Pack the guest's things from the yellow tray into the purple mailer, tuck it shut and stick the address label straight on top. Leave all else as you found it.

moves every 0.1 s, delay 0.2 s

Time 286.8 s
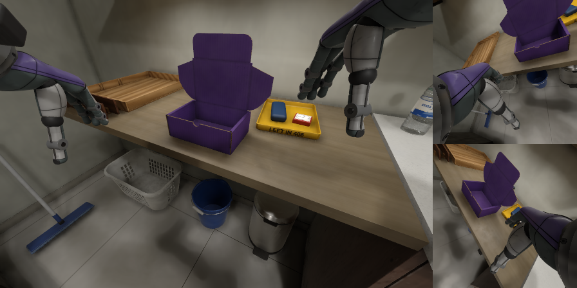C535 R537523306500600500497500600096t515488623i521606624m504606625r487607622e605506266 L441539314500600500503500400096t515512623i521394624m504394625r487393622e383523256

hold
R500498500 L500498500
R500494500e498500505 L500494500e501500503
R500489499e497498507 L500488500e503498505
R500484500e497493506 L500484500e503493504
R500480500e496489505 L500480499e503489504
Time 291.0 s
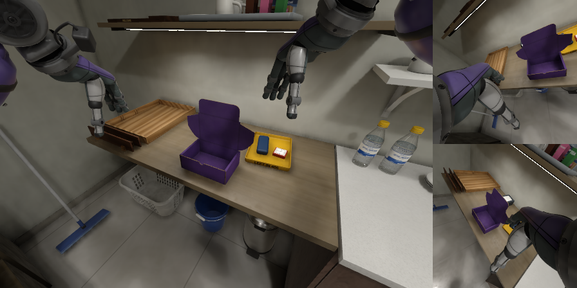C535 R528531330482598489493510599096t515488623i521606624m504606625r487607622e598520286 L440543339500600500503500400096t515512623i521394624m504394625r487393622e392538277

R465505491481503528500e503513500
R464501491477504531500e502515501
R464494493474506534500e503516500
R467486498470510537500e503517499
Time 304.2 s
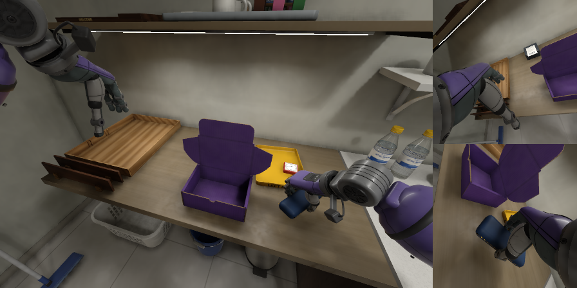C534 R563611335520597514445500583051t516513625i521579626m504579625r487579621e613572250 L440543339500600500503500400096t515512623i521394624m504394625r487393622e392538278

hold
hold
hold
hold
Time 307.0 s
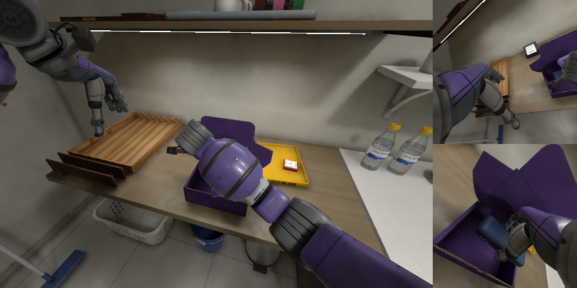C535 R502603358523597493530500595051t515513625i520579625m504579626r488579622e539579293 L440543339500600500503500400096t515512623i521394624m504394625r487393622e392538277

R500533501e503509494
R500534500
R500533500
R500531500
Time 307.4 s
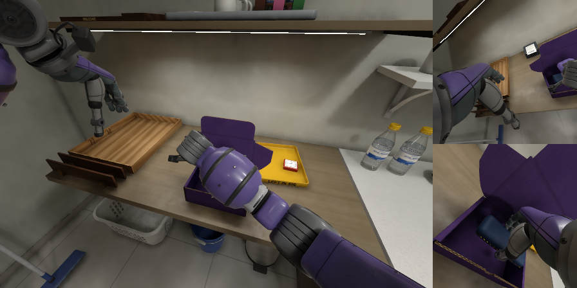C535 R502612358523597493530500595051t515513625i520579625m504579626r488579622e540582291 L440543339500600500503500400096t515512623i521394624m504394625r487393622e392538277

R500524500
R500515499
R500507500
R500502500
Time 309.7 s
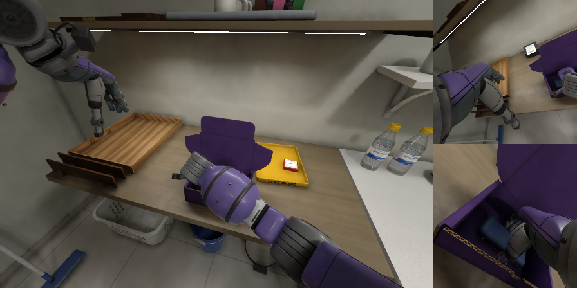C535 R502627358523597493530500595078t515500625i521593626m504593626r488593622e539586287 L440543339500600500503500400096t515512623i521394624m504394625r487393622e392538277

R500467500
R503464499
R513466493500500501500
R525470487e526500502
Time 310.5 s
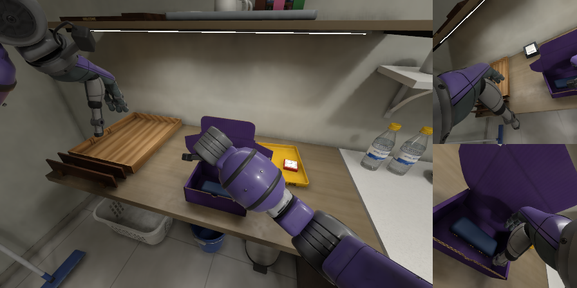C535 R514605352520598494531500595078t515500625i521593626m504593626r488593622e550584289 L440543339500600500503500400096t515512623i521394624m504394625r487393622e392538277

R549497475500501502500
R549497475500501502500
R551496474500501503500e547501470
R550497476500500503500
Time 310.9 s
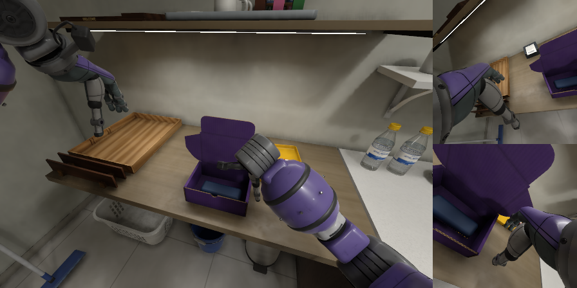C535 R536603341517598495531499595078t515500625i521593626m504593626r488593622e570589279 L440543339500600500503500400096t515512623i521394624m504394625r487393622e392538277

R550498486501500503500
R551500498501501503500
R543503519501501503500
R532507537500501503500
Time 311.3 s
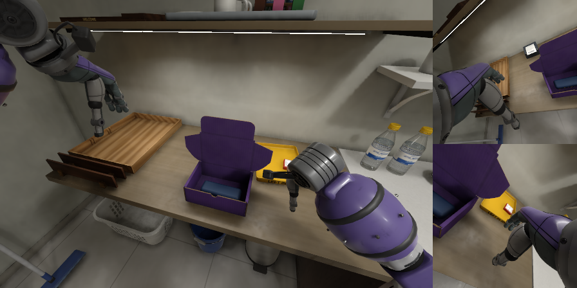C535 R558602333512599497532499595078t515500625i521593626m504593626r488593622e589589265 L440543339500600500503500400096t515512623i521394624m504394625r487393622e392538277

R522508548501501502500
R516509553501501502500
R513509552501501502500
R513510553502500502500
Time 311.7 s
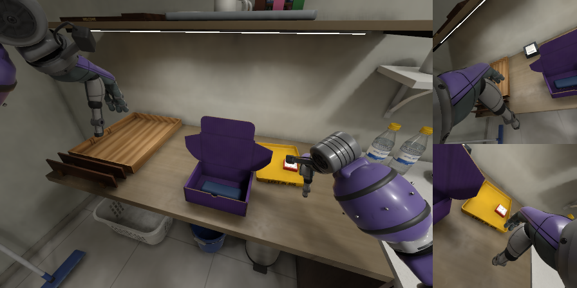C535 R570604346508600497533500595078t515500625i521593626m504593626r488593622e594586265 L440543339500600500503500400096t515512623i521394624m504394625r487393622e392538277

R512509552502500502500
R512509554502500502500
R511509553502500502500
R512509552502501502500
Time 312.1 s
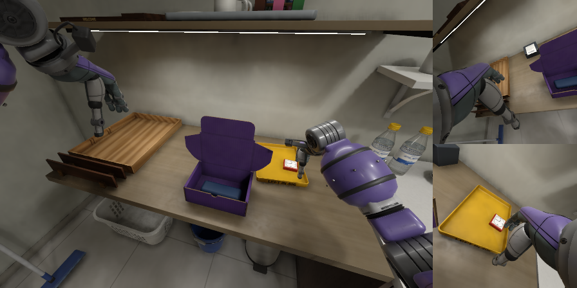C535 R577609372503600498534501594078t515500625i521593626m504593626r488593622e586581278 L440543339500600500503500400096t515512623i521394624m504394625r487393622e392538277

R509507541502501502500
R505505529
R502502515
hold
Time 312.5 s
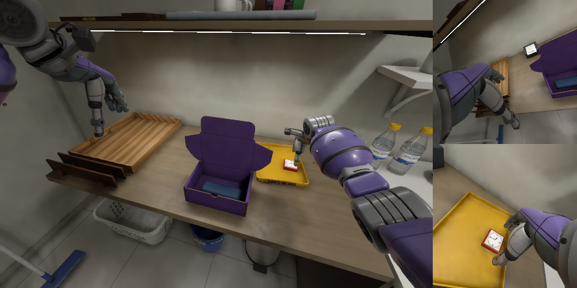C535 R582612391499600499535501594078t515500625i521593626m504593626r488593622e575569292 L440543339500600500503500400096t515512623i521394624m504394625r487393622e392538277

R499500501
hold
R499502501t500499500i500501500m500501500r500501500
R497511503
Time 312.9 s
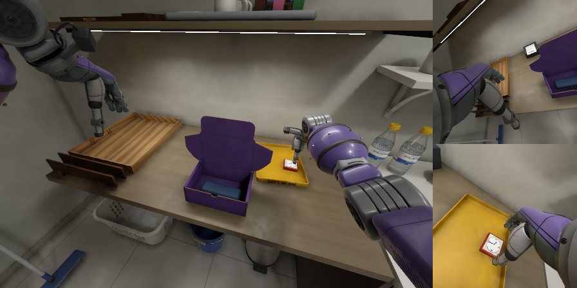C535 R582613394500600500534500594078t515500625i521593626m504593626r488593622e572565296 L440543339500600500503500400096t515512623i521394624m504394625r487393622e392538277

R495522504500501500500
R496528503r500501500
R498527502
R500522501
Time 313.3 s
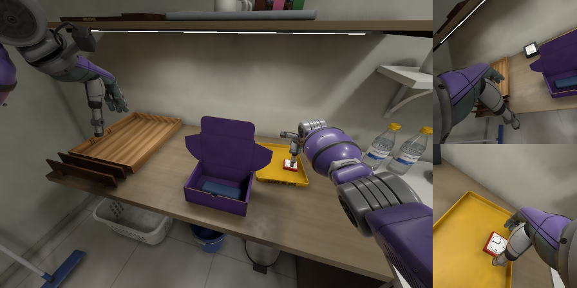C535 R581619395500600500535500594080t515499625i521594626m504594626r488594622e569565297 L440543339500600500503500400096t515512623i521394624m504394625r487393622e392538277

R500517500
R499508500
hold
hold
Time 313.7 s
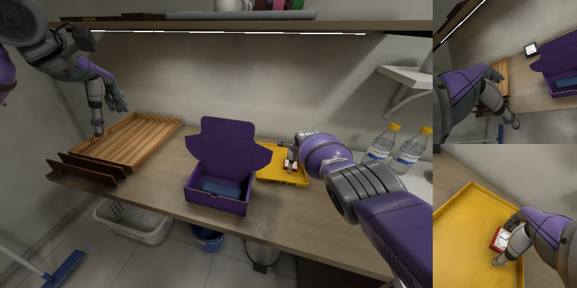C535 R581628395500600500535500594080t515499625i521594626m504594626r488595622e563561300 L440543339500600500503500400096t515512623i521394624m504394625r487393622e392538277

hold
Rt500504500i500496500m500496500r500496500
hold
Rt500504500i500496500m500495500r500496500
Rt500504500i500496500m500495500r500496500
Rt500504500i500496500m500495500r500496500
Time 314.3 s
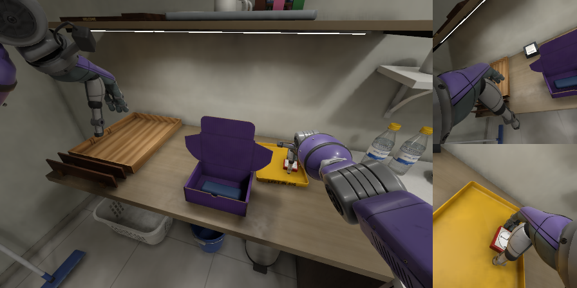C535 R581628395500600500535500594074t515502625i521591626m504591626r488592622e563561300 L440543339500600500503500400096t515512623i521394624m504394625r487393622e392538277

Ri500496500m500495500r500495500
Rt500504500i501496500m500495500r500495500
Ri501496500m500495500r500495500
Rt500504500i500496500m500495500r500495500
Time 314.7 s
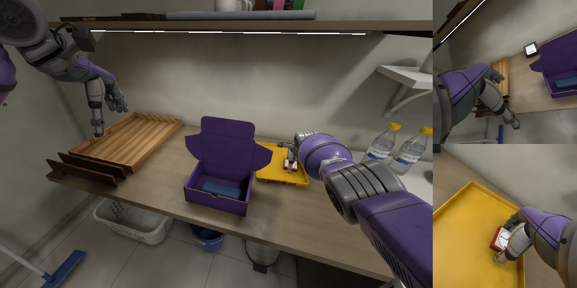C535 R581628395500600500535500594065t515506625i520586626m504586626r488587622e563561300 L440543339500600500503500400096t515512623i521394624m504394625r487393622e392538277

Rt500504500i500495500m500495500r500495500
Rt500499500i500495500m500499500r500495500
Ri500500499r500495500
Rt500507499i500498499m500498499r500499500
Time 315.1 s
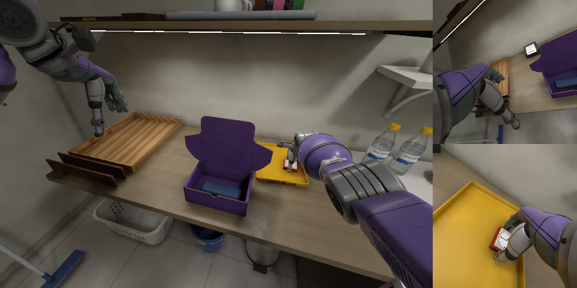C535 R581628395500600500535500594058t515509625i521582626m504581626r488581622e563561300 L440543339500600500503500400096t515512623i521394624m504394625r487393622e392538277

Rt500516499i500495500m500496499r500499500
Rt501520499i500491500m500495499r500497499
Rt500517499m500495499
Rt500518498i499488499m500493499
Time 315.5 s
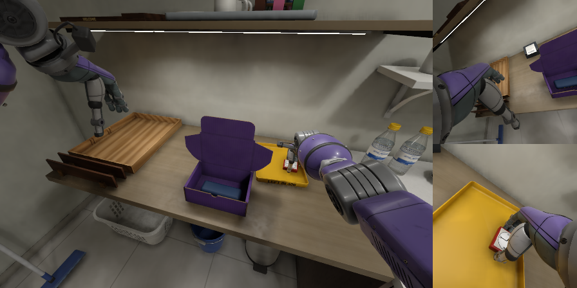C535 R581628395500600500535500594056t516509624i521581625m504580625r487580622e563561300 L440543339500600500503500400096t515512623i521394624m504394625r487393622e392538277

hold
hold
Ri500490499
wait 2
R500488500
R500475500
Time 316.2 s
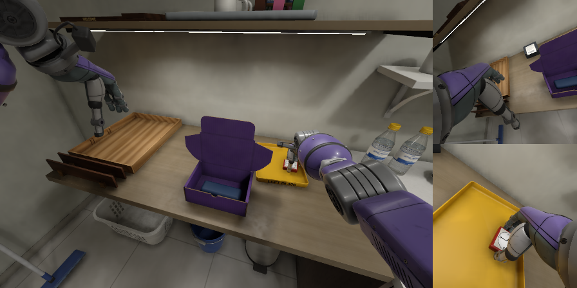C535 R581628395500600500535500594055t516509625i521579626m504579625r487579621e563561300 L440543339500600500503500400096t515512623i521394624m504394625r487393622e392538277

R500467495
R498466489
R495473478e528521479
R492483468
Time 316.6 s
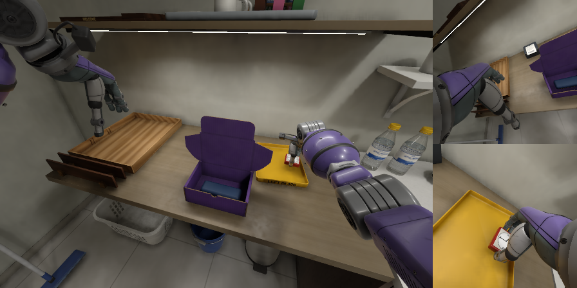C535 R580617394500600500535500594055t516509624i521580626m504579625r487578621e569566297 L440543339500600500503500400096t515512623i521394624m504394625r487393622e392538277

R490489458t499519498
R489489453500499500500
R488491451
R487491449499499501500
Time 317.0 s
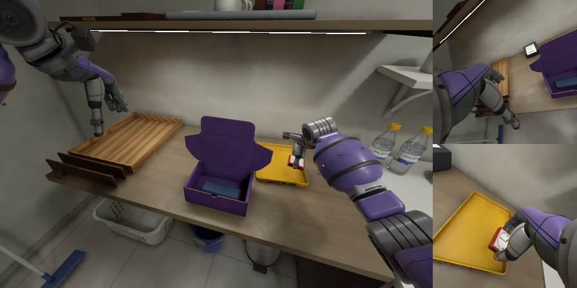C535 R577609378501600501535499594055t515509624i521580626m504579625r487578621e581577285 L440543339500600500503500400096t515512623i521394624m504394625r487393622e392538277

R488491449
R488491450
R487491450499499500500
R486491451
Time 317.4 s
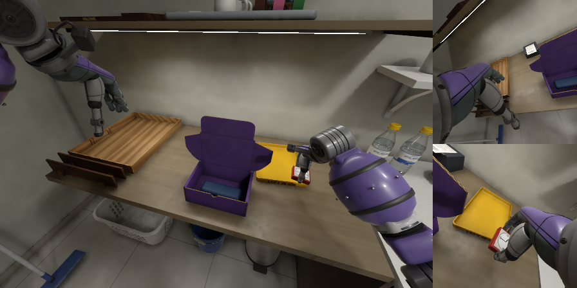C535 R571605356500600501534499594055t515510624i521580626m504579625r487578621e590584270 L440543339500600500503500400096t515512623i521394624m504394625r487393622e392538277

R479492455
R469494463498499501500
R459497481
R452500501499499500500
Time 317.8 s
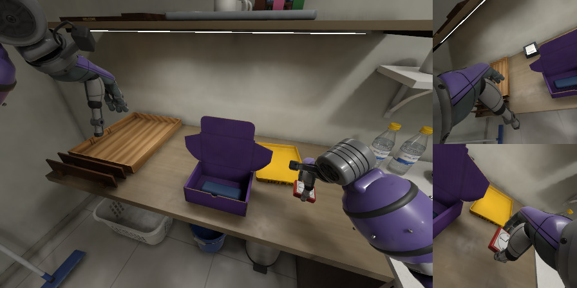C535 R563601336501600501533499594055t515510624i521580626m504579625r487578621e595588260 L440543339500600500503500400096t515512623i521394624m504394625r487393622e392538277

R450502515e466504532
R452503522
R452503524
R453503523500499501500
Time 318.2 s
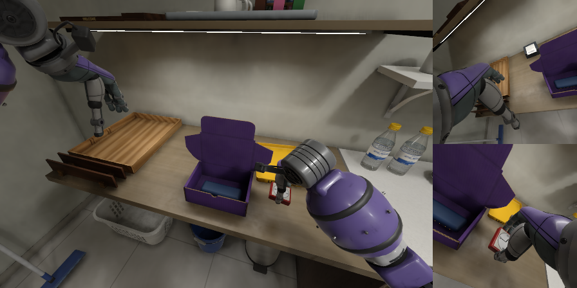C535 R543601337500600500532500595055t515510624i521580626m504579625r487578621e585591267 L440543339500600500503500400096t515512623i521394624m504394625r487393622e392538277

R452503523
R453503523500499500500
R452503524e463489521
R453504523501499500500e470482522
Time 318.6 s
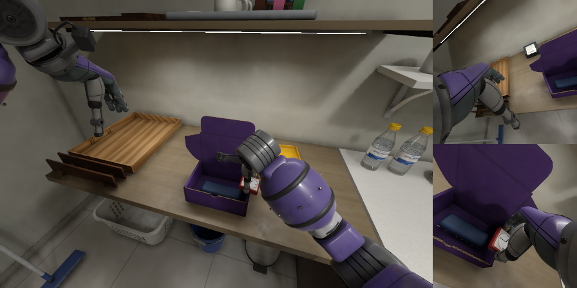C535 R522603347500600499531501595055t515510624i521580626m504579625r487578621e567590280 L440543339500600500503500400096t515512623i521394624m504394625r487393622e392538277

R461503520e475484518
R472502515e478490511
R482501509
hold
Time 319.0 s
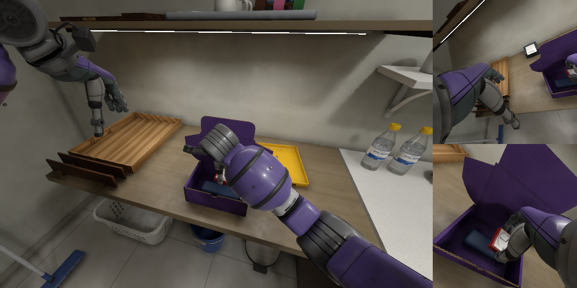C535 R504604357501600499530500595055t515510624i521580626m504579625r487578621e553584289 L440543339500600500503500400096t515512623i521394624m504394625r487393622e392538277

hold
hold
hold
R501513499
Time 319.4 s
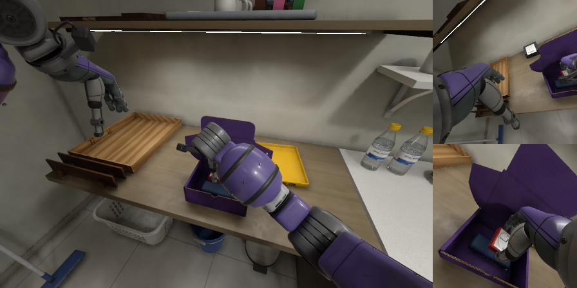C535 R501604358500600500530500595055t515510624i521580626m504579625r487578621e548582290 L440543339500600500503500400096t515512623i521394624m504394625r487393622e392538277

R501525497
R501532497
R501530499
R501525500
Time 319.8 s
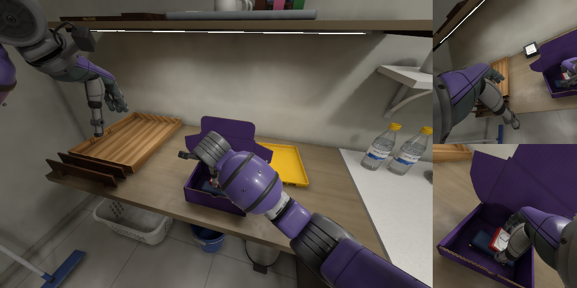C535 R501611357500600500530500595055t515510624i521580626m504579625r487578621e549585288 L440543339500600500503500400096t515512623i521394624m504394625r487393622e392538277

R500516500
R500508500
R500505499
hold
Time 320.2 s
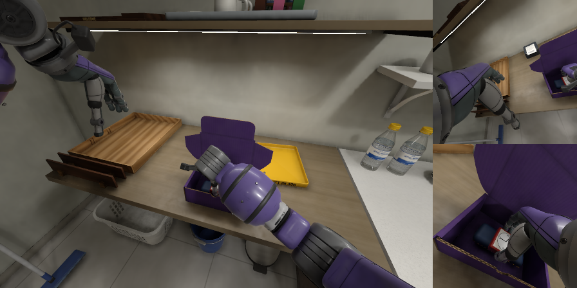C535 R501620358500600500530500595055t515509624i521579626m504579625r487578621e550588285 L440543339500600500503500400096t515512623i521394624m504394625r487393622e392538277

hold
Rt500514499i500492499m501496500r500499501 Lt500498501i500502501m500503500r500503500
Rt500505500i500497500m500499500r500499500 Lt500492501i500508501m500508500r500508500
Rt500499500i500501500m500501500r500501500 Lt500489501i500511501m500512500r500512500
Rt500499500i500501500 Lt500488500i500513500m500512500r500512500
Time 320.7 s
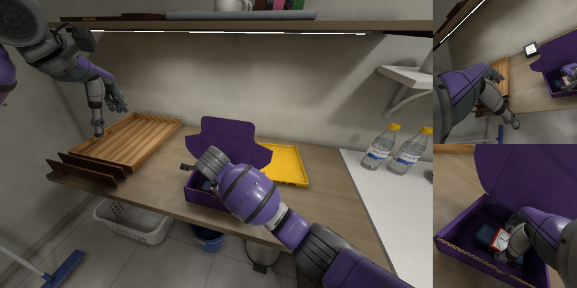C535 R501620358500600501530499595055t515509624i521579626m504579625r487579621e550589285 L440543339500600500503500400096t515512623i521395624m504394625r488394622e392538277

Rt500498500i500502500m500502500r500502500 Lt500488500i500511500m500512500r500512500
R500500500t500498500i500502500m500502500r500503500 Lt500487500i500512500m500512500r500512500
Rt500495500i500508500m500507500r500507500 Lt500486500i500512500m500512500r500512500
Rt500492500i500511500m500512500r500512500 Lt500487500i500512500m500512500r500512500
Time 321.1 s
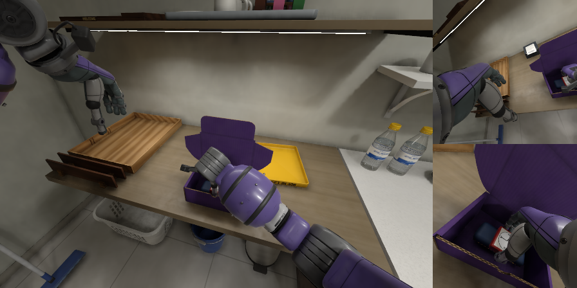C535 R501621357500600500530500595059t515507624i521581626m504581625r487580621e550589285 L440543339500600500503500400073t515498624i521410625m504409625r488408622e392538277

Rt500495500m500510500r500511500 Lt500489500i500512500m500512500r500512500
Lt500491500i500505500m500511500r500510500
Lt500498500i500505500m500505500r500505500
Lt500498500i500504500m500503500r500503500
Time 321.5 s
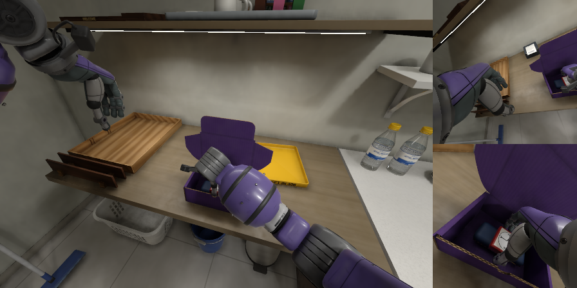C535 R501621357500600500530500595076t515500624i521592626m504591625r487591622e550589285 L440543339500600500503500400043t515482624i521425626m504424625r488423622e392538277

Lt500501500i500501500
Lt500491498i500505499m500504499
Lt500499500i500501500m500501500
Lt500495499i500504499m500502499
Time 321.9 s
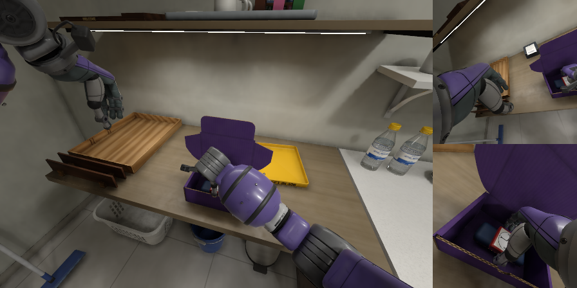C535 R501621357500600500530500595077t515500624i521593626m504593625r487594621e550589285 L440543339500600500503500400033t515479624i521430626m504430625r488430622e392538277

Lt500502501i500499500m500499500
hold
R500499500
R500491500
R500482500
R500475500
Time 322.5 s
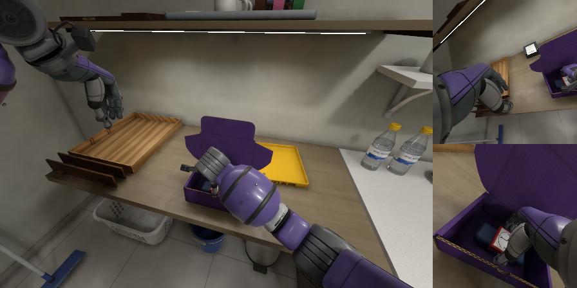C535 R501621357500600500530500595077t515500624i521593626m504593625r487594621e550589285 L440543339500600500503500400029t515476624i521431625m504431625r488430622e392538277

R500473500e501489509
R500477500
R500483500
R500491500
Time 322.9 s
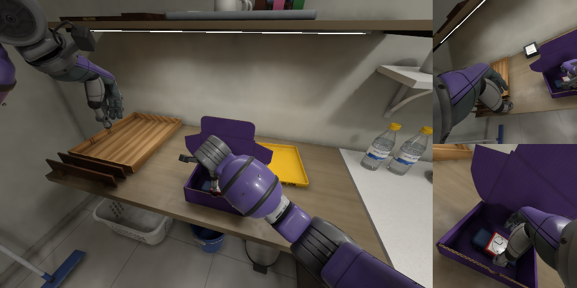C535 R501611357500600500530500595077t515500624i521593626m504593625r487594621e550586288 L440543339500600500503500400030t515476624i521431625m504431625r488430622e392538277

R500497500
hold
hold
R512495493503500505500t500503500i500498500m500497500r500497500e520506494 L512502507501502500500
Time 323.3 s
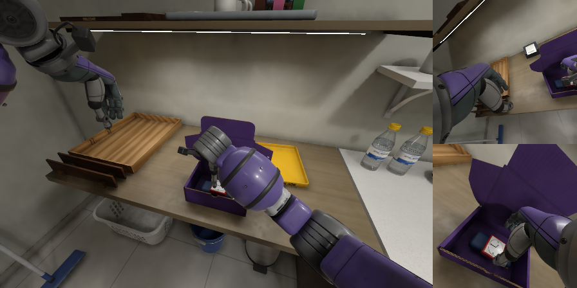C535 R501606357500600500530500595077t515500624i521593626m504593625r487594621e549584289 L440543339500600500503500400030t515476624i521431625m504431625r488430622e392538277

R526489485507501510500t500508500i500493500m500492500r500491500e539512485 L525505515503504500500
R540484479510503515500t500512500i500489500m500488500r500488500e551517474 L538507522504506500500
R546481475511503518500t500512500i500489500m500488500r500488500 L545507526505507499500
R548481473511503518500t500511500i500489500m500488500r500488500 L546508528506507499500
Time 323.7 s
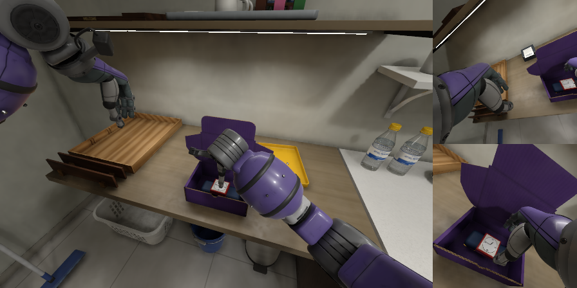C535 R508602353490599508532496595068t515505624i521588626m504588625r487588622e558586286 L448544343500600503499503400030t515476624i521431625m504431625r488430622e395539280

R549480473512503518500t500510500i500488500m500488500r500488500 L546509529506507499500
R549480475513503519500t500509500i500490500m500495500r500495500 L546509528506507499500
R549480481513503519500t500504500m500495500r500495500 L546508528506507499500
R546480499513503519500t500503500e537494452 L547508528506507499500
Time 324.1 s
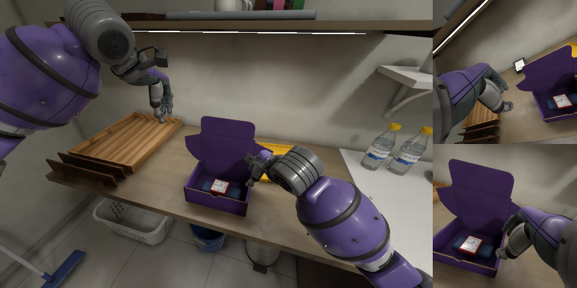C535 R528593343464590526538489592040t515519624i521574626m504573625r487573622e581593267 L468548356502599510488510401030t515476624i521431625m504431625r488430622e408541290

R539482519512503518500t500500499i500498500m500499500e521493472 L545509528506507499500
R531486537509503514500t500505499i500496499m500498499 L546509530506507499500
R520490546507502510500t500502500i500499500m500499500 L543508528506507499500
R513493541505501507500t500504500i500498500 L535507522505506499500e527498508
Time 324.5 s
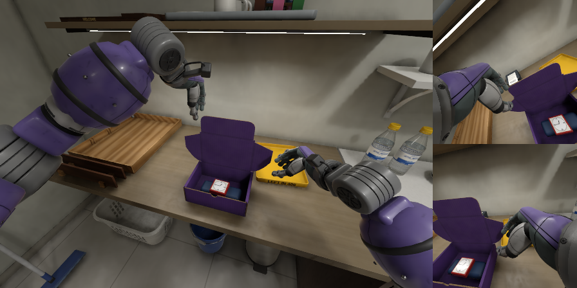C535 R546584346444571543546483587032t515522624i521569626m504570625r487570622e597592247 L488552368505598518478518404030t515476624i521431625m504431625r488430622e422542298

R508496529503501504500t501509499i500496499m500497500 L525505516503504500500
R503497515502501502500t500499500i500501500m500501500 L513501508502502500500
Ri500503500m500501500
Rt499495501
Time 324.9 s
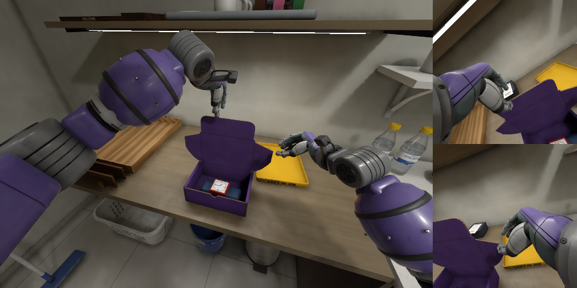C535 R551581361438562548549482586022t516529624i521565625m504568625r487570622e595591254 L502554377506597522471523407030t515476624i521431625m504431625r488430622e435542301

hold
R500501500
hold
hold
R500501501
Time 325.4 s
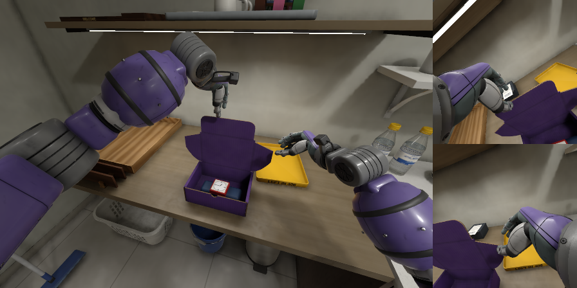C535 R551581362438562548549482585030t515524624i521569625m504569625r487570622e594591255 L503554377507597523471524407030t515476624i521431625m504431625r488430622e436542302

hold
hold
hold
L500508500t500495500i500504500m500504500r500505500
L500516500
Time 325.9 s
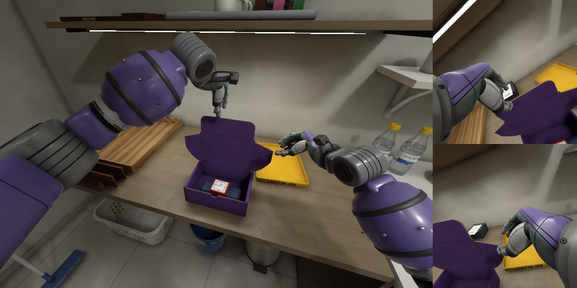C535 R551581362438562548549482585030t515524624i521569625m504569625r487570622e594591255 L503554377507597523471524407030t515476624i521431625m504431625r488430622e436542302

L500519501t500495500m500504500r500505500
L500518501t500495500i500504500m500504500r500505500
L500517500m500504500r500505500
L501514499t500496500i500504500m500504500r500505500
